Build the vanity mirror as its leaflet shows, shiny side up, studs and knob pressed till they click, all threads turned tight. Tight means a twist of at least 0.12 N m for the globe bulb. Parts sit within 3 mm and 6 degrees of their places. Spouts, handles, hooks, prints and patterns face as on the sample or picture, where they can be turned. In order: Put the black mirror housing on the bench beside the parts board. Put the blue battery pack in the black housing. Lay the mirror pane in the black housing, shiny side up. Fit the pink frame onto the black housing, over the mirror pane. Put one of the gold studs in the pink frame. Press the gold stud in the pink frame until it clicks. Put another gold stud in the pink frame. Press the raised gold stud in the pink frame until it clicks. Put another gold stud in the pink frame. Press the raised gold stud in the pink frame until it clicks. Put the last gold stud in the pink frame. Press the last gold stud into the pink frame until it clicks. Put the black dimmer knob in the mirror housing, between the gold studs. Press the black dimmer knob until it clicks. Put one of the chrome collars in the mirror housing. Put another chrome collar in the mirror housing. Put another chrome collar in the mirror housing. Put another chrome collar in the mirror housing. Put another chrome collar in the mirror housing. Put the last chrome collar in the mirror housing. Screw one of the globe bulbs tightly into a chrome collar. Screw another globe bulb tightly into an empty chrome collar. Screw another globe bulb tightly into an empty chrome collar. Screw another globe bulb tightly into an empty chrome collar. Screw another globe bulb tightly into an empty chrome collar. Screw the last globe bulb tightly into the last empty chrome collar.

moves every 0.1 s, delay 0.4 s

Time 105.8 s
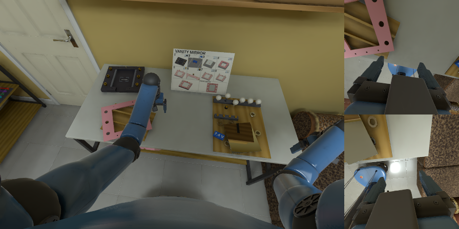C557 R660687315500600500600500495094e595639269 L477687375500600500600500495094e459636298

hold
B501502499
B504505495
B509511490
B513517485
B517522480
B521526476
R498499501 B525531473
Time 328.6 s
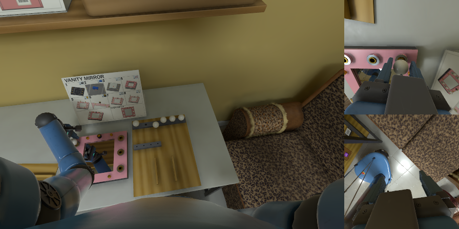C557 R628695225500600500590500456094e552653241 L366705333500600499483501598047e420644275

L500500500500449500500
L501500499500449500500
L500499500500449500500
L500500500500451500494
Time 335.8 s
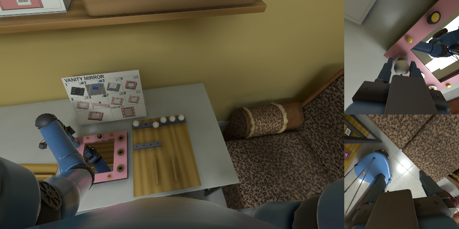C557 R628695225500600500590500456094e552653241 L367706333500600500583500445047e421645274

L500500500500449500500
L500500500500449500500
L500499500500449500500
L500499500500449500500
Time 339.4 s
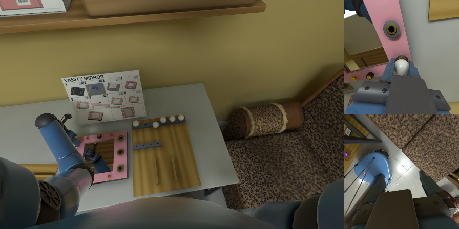C557 R628695225500600500590500456094e552653241 L367706333501600500412501547036e420644274

L499500500501550500500
L499500501501550500500
L499500501500551500500
L499500501501551500500
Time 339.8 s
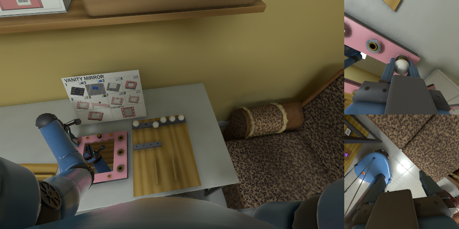C557 R628695225500600500590500456094e552653241 L367706333500600499470501595036e420644275

L498500501501551500500
L499500502500551500500
L499500502501551500500
L499500502501551499500
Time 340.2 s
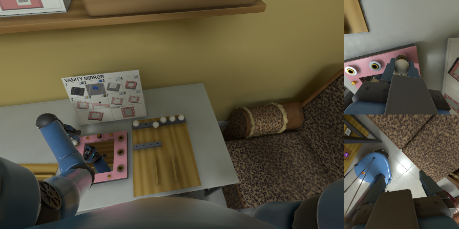C557 R628695225500600500590500456094e552653241 L367706333500600499545501589036e421645275

L499500502500550500500
L500500502501550500500
L500500502501551499500
L500500502500551499500
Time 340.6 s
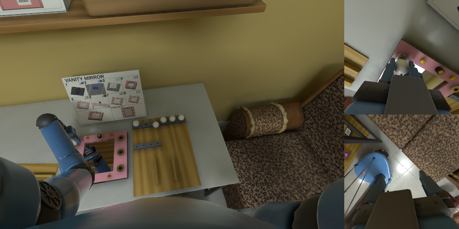C557 R628695225500600500590500456094e552653242 L367706333499600500595501532036e421645275

L500500502500551500500
L501500502500551499500
L501500502500551499500
L501500502500551500500
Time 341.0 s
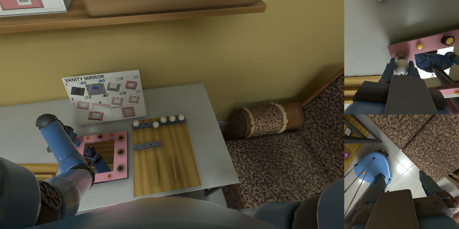C557 R628695225500600500590500456094e552653241 L366706333499600500590501457036e421645274

L501500501500551500500
L501500501500551499500
L502500501500549499500
L502500501500541500500
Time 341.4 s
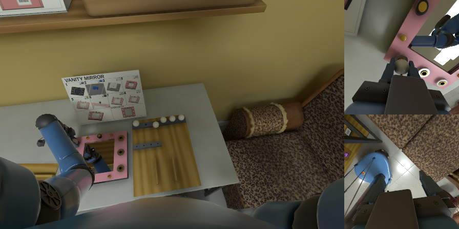C557 R628695225500600500590500456094e552653241 L366706333499600500534501406036e421645274

L502500501500530500500
L501500500500517500500
hold
hold
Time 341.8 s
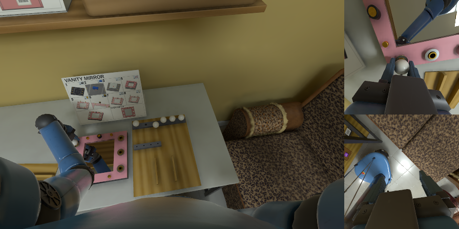C557 R628695225500600500590500456094e552653241 L366706333500600500461500408036e421645274

L501500500500500500516
hold
hold
hold
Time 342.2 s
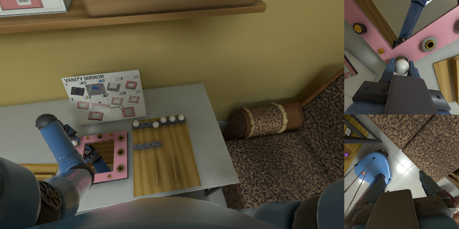C557 R628695225500600500590500456094e552653241 L366706333500600501442500419036e421645274

hold
hold
hold
hold
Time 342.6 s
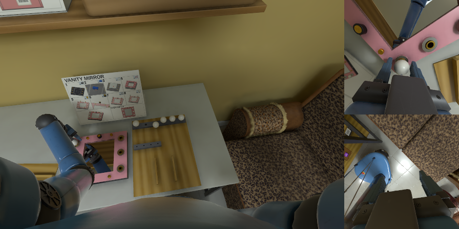C557 R628695225500600500590500456094e552653241 L366707333500600500442500419052e421645274

L500500500500488500495
L500500500500474500500
L500499500500463500500
L500499500500454500500
L500500500500450500500
L500500500500449500500
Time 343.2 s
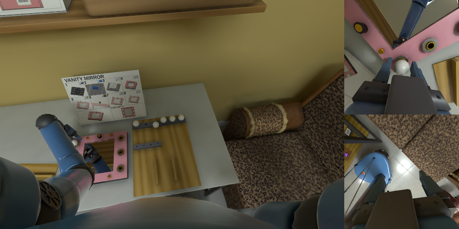C557 R628695225500600500590500456094e552653241 L366707333500600501448500414052e421645274

L500500500500449500500
L500500500500450500500
L500500500500450500500
L500500500500449499500
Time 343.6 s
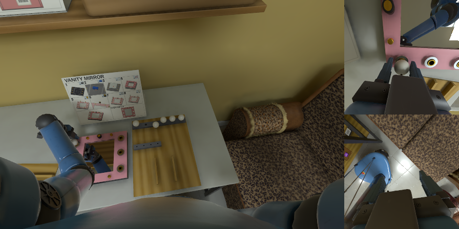C557 R628695225500600500590500456094e552653241 L366707333500600501521501402047e421645274

L500499500500449499500
L500499500500449500500
L500500500500449500500
L500500499500449500500
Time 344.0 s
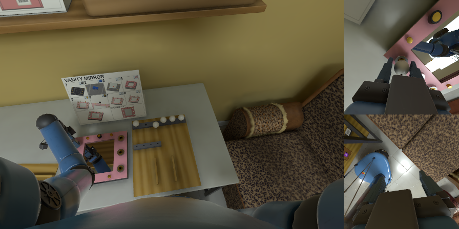C557 R628695225500600500590500456094e552653241 L366707333499600500583501445047e421645274

L500499500499449500500
L501500500499449500500
L500500500500450500500
L500500499500450500500
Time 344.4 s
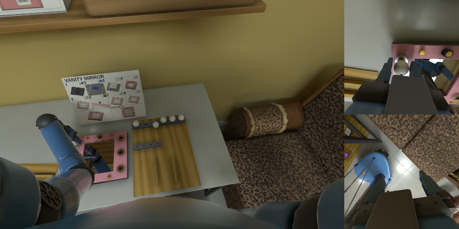C557 R628695225500600500590500456094e552653241 L366707333500600500598500519047e421645274

L500499500500449500500
L500500500500449500500
L500500500500450500500
L500500500500449500500
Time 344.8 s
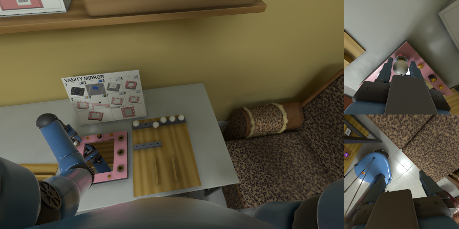C557 R628695225500600500590500456094e552653241 L366707333500600500557500582047e421644275

L500499500500449500500
L500500500500449500500
L500500500500449500500
L500500500500449500500
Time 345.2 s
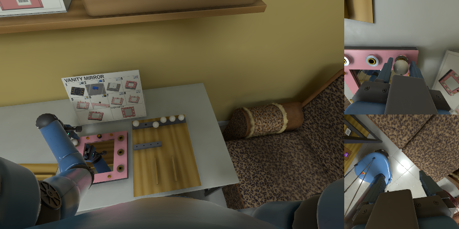C557 R628695225500600500590500456094e552653241 L366707333500600499492501600047e420644275

L500499500500449501500
L500500500500449501500
L500500500500450500500
L500500500500451500494
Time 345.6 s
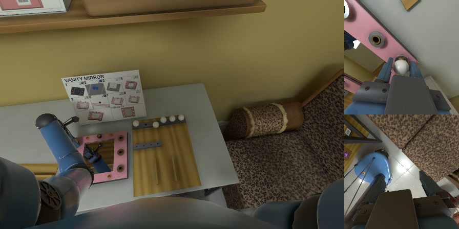C557 R628695225500600500590500456094e552653241 L366707333501600500418501558047e420644275

L500499500500459500500
L501500500500469500500
L500500500500483500500
hold
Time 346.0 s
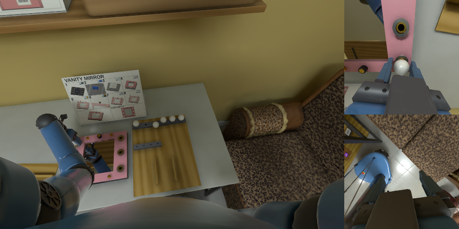C557 R628695225500600500590500456094e552653241 L366707333500600500401500485047e420644275

L500499500500500500494
hold
L501500500500500500494
hold
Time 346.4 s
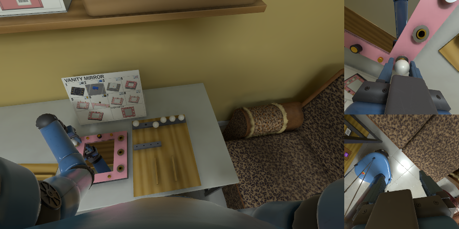C557 R628695225500600500590500456094e552653241 L367707334500600500414500449041e421645275

L501500500500500500494
hold
hold
L501500500500512500500
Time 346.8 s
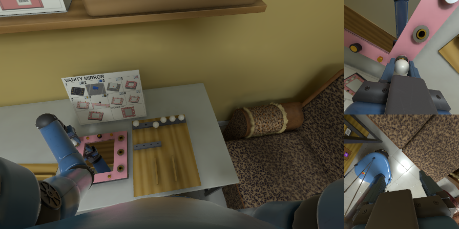C557 R628695225500600500590500456094e552653241 L366707334500600500414500449036e421644275

L501500500500526500500
L501500500500538500500
L500500500500546500500
L500500500500550500500
L500500500500549500500
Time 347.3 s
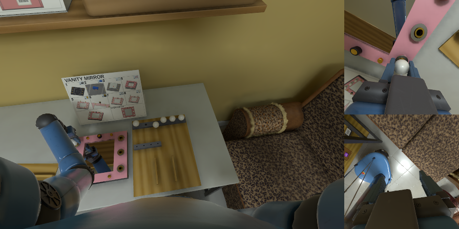C557 R628695225500600500590500456094e552653241 L366707334500600500406500466036e421645275

L500500500500494500500
hold
hold
hold
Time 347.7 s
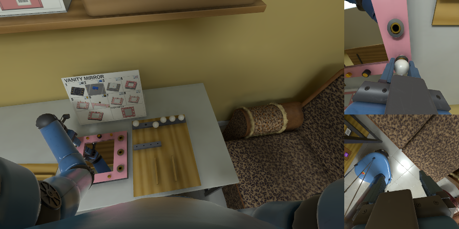C557 R628695225500600500590500456094e552653241 L366707334500600500406500534038e420644275

hold
L500500500500514500500
L500500500500527500500
L500500500500532500500
L499500500500530500500
